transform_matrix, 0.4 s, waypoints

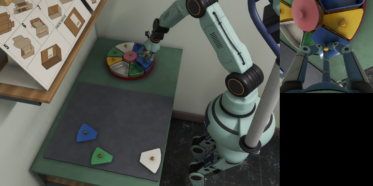R 480 -314 88, 31 2 -95, -95 -8 -31, 9, tips 0 -12 146, 10 5 146, -13 7 146. Base. Camera 259 857 1177, 14 -63 -77, -98 -21 0
matrix: 0.088 -0.947 0.309 0.480 -0.996 -0.085 0.025 -0.314 0.003 -0.310 -0.951 0.088; gripper: 0.009; thumb: 0.000 -0.012 0.146; index: 0.010 0.005 0.146; middle: -0.013 0.007 0.146
base: 0.000 0.000 0.000

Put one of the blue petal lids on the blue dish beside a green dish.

matrix: 0.063 -0.937 0.344 0.479 -0.998 -0.049 0.047 -0.312 -0.027 -0.346 -0.938 0.080; gripper: 0.000; thumb: -0.001 0.002 0.139; index: -0.006 -0.004 0.135; middle: 0.006 -0.005 0.134
